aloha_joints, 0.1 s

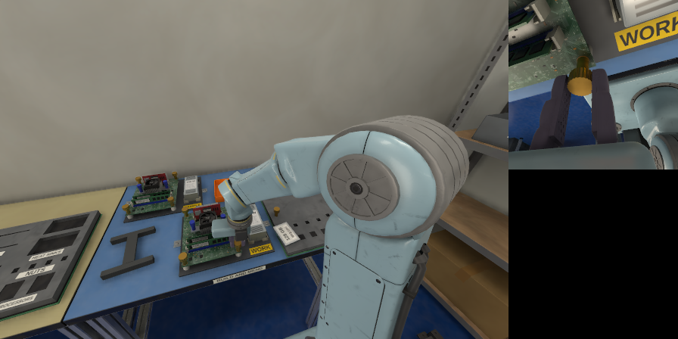R joints 21 6 41 128 -20 55 -164, 380 99 46, 0 0 -100, -13 -99 0, 21. Torso joints 386. Camera 26 160 527, 82 -23 -53, -28 -96 0
[0.365, 0.105, 0.712, 2.236, -0.349, 0.968, -2.858, 0.29, 0.386]

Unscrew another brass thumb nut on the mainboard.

[0.367, 0.105, 0.713, 2.236, -0.349, 0.968, -2.870, 0.00, 0.386]
